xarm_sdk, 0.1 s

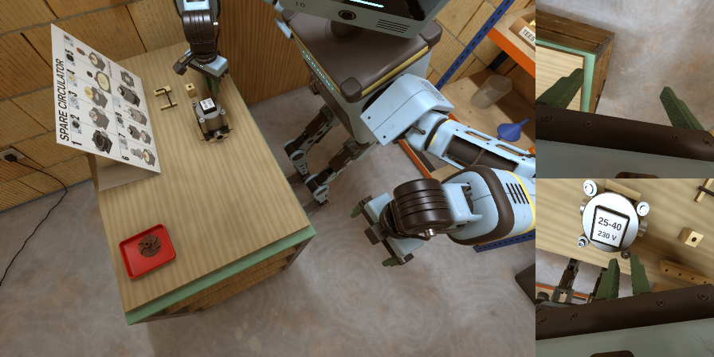R 444 -142 172, 0 0 -100, 51 -86 0, 17. L 306 463 232, 0 0 -100, 0 100 0, 110. Base. Camera 589 470 838, -21 -36 -91, -89 46 3
right.set_servo_cartesian([443.8, -142.0, 171.6, -179.8, -0.1, 30.6])
right.set_gripper_position(131)
left.set_servo_cartesian([306.5, 462.9, 231.5, 180.0, 0.1, 180.0])
left.set_gripper_position(850)
base.move(0.0, 0.0, 0.0)

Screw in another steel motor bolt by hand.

right.set_servo_cartesian([453.8, -132.7, 176.6, -179.8, -0.1, 59.6])
right.set_gripper_position(130)
left.set_servo_cartesian([306.8, 463.1, 231.3, 180.0, 0.1, 180.0])
